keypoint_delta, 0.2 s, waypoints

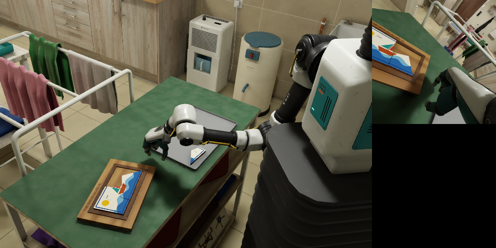R -75 856 935, 1 100 -1, -92 1 39, 26, tips 15 17 124, 15 74 125, 7 43 74, -10 40 65, -22 39 59. Base. Camera 909, 3 60 80, 100 -4 0

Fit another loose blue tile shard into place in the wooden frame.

R561501536499499490500499512t499498500i500505500m500500499r499500500l500501499 B500500500
